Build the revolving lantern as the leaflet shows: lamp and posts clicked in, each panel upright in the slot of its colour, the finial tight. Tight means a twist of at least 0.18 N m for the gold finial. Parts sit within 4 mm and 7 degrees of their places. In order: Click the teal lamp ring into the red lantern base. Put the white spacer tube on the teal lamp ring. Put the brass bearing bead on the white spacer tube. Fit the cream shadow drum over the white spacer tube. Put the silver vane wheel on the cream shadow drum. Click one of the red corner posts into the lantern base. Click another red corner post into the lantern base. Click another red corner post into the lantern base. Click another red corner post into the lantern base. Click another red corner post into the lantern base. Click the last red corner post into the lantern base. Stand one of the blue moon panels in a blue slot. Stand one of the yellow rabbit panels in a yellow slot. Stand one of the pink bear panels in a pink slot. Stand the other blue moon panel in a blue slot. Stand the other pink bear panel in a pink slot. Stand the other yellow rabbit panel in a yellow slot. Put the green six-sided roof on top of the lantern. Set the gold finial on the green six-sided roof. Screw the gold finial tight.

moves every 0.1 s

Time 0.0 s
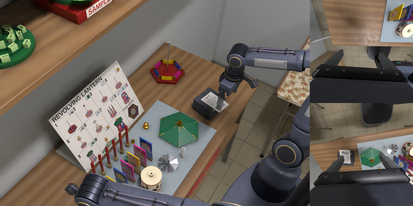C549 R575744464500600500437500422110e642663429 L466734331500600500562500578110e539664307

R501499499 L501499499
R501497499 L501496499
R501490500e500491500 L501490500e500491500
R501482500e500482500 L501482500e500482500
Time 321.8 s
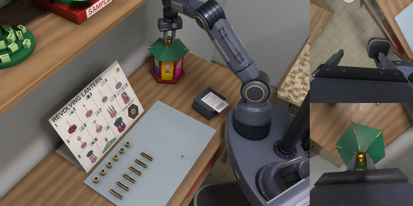C549 R521758574500600500401500486027e553674507 L549723303500600500485500599110e617652340

R501502500500553500500
R501502500500554500500
R501502501500554501500e486509493
R501502501500553501500
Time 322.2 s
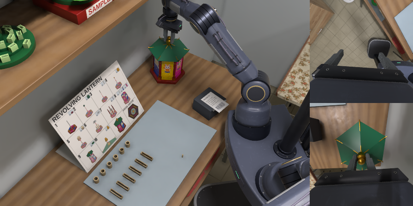C549 R521758574500600500421500562027e548676504 L549723303500600500485500599110e617652340

R501502501500553500500
R502502501500552500500
R502502501500552500500
R502502501500553500500
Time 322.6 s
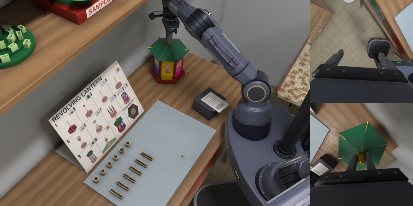C549 R521758574500600500489500599027e544680502 L549723303500600500485500599110e617652340

R502502500500553500500e487512494
R502502500500553500500
R502502500500553500500
R503502500500552500500
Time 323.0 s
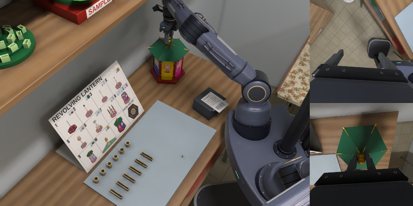C549 R521758575499600500563500577027e539684500 L549723303500600500485500599110e617653340

R503502500500553500500
R502502500500541500500
R502502499500520500500e494507498
hold
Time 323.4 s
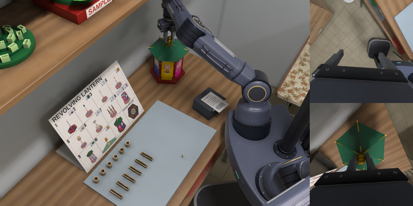C549 R521758575500600501592500539027e536687499 L549723303500600500485500599110e617653340

hold
R502502499499499500510
hold
hold
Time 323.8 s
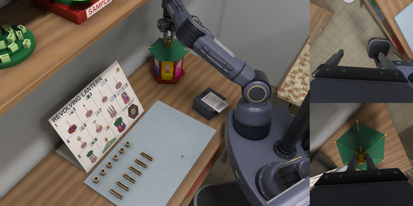C549 R521758575500600501592500539027e536688499 L549723303500600500485500599110e617653340

hold
hold
hold
R501499500500496500500
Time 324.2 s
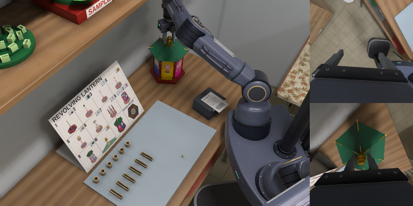C549 R521759575500600500592500540037e536688499 L549723303500600500485500599110e617653340

R501499500500478500500
R501499499500459500500
R501499499500450500500
R501499499501449500500e507491502
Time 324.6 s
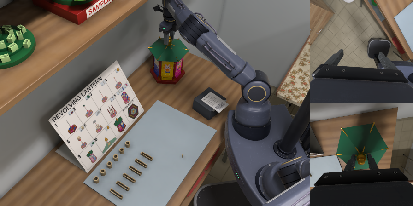C549 R521759575500600500553500585037e539684500 L549723303500600500485500599110e617653340

R501499499501449500500
R500499499500448500500
R501499500500448500500
R501498500500449500500
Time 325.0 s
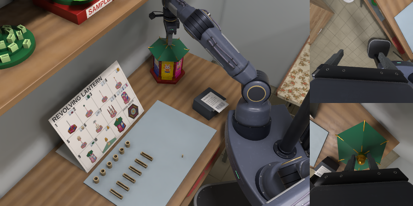C549 R521759574500600500478500598037e543680502 L549723303500600500485500599110e617652340

R501499498500449500500e508493504
R502499499500448500500
R502499499500448500500
R502498500500449500500
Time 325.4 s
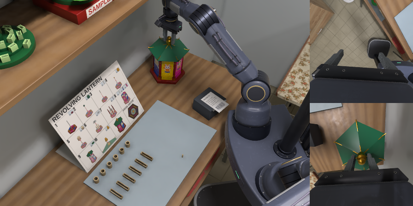C549 R521759574500600500416500554037e548677504 L549723303500600500485500599110e617652340

R502499500500449500500
R502499500500449500500
R501499499500450500500
R501499499501448500500e508496504
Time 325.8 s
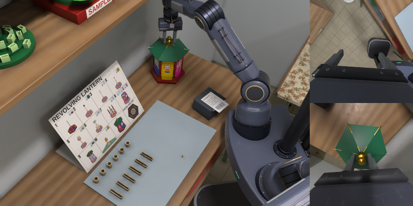C549 R521759574500600500402500479037e553674507 L549723303500600500485500599110e617652340

R501499500500448500500
R502499500500449500500
R502498501500449500500
R502499500500449500500
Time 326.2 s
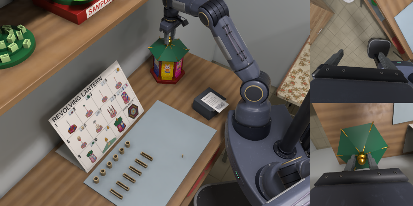C549 R522758574500600500445500417037e557672510 L549723303500600500485500599110e617653340

R501499500500448500500
R501499500501449500500
R501499500501448500500
R501499500500449500500
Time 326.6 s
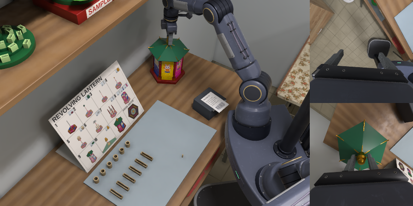C549 R522758574500600500519500402037e561671513 L549723303500600500485500599110e617653340

R501498501500450500500e504500504
R501499501500449500500
R501499500500449500500
R501499500501452500500
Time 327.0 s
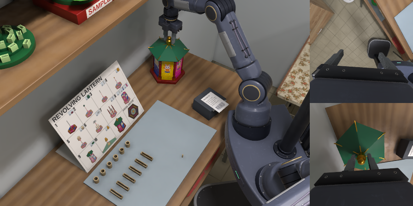C549 R522758575500600500581500442037e564671515 L549723303500600500485500599110e617653340

R501499500501469500500
R501499499500489500500
hold
R501499500500500500492
hold
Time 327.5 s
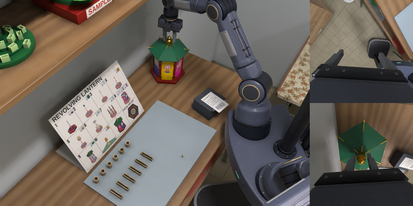C549 R522758575500600500591500458037e565671516 L549723303500600500485500599110e617653340

hold
hold
R501499499500501500492
hold
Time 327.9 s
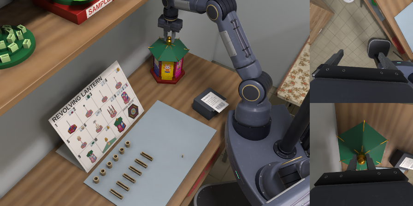C549 R521758575500600500591500457027e565671516 L549723303500600500485500599110e617653340

R501499499500503500500
R501500499500521500500
R502500499500541500492
R502500499500550500500
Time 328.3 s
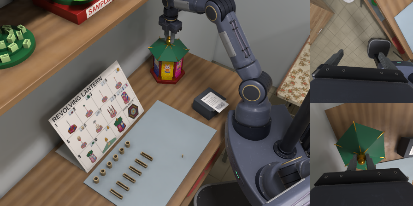C549 R522758575500600500566500425026e564671515 L549723303500600500485500599110e617653340

R501501499500551500500
R501501499500551501500
R501501499500552501500
R501501499500551500500e489502492
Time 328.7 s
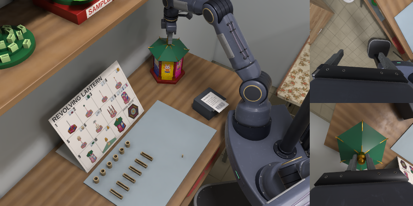C549 R522758574500600500495500400026e561671512 L549723303500600500485500599110e617653340

R501502499500551500500
R500502499500552500500
R500502500500551500500
R500502500500552500500
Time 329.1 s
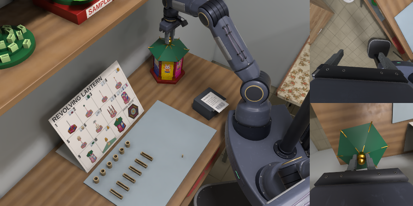C549 R522758574500600500426500432026e556672509 L549723303500600500485500599110e617652340

R500502500500552500500
R501502500500552501500e487506493
R501502501500552501500
R501502501500552500500
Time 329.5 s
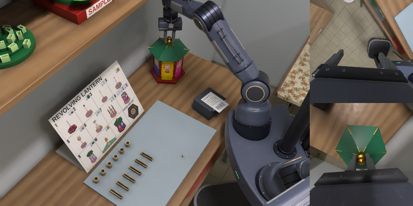C549 R521758574500600500400500503026e552674506 L549723303500600500485500599110e617653340

R501502501500552500500
R501502501500552500500
R501502501500552500500
R501502501500552500500
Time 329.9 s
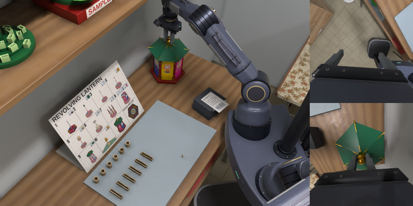C549 R521758574500600500425500566026e547677504 L549723303500600500485500599110e617653340

R502502501500551500500e487510494
R502502501500551500500
R502502501500553500500
R502502501500552500500
